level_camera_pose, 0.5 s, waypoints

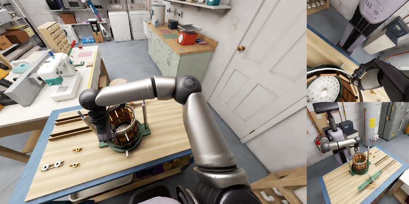R -174 435 209, 1 92 39, 5 39 -92, 0, tips 16 33 104, 19 42 102, 7 44 103, -8 34 55. Base. Head -16 47. Camera 1499, 0 73 68, 100 0 0
R457609302501592539505539408000t500500500i500500500m500500500r500500500 B500500500 E500500

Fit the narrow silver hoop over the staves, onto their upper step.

R457609302501592539505539408008t500492500i501507501m501508501
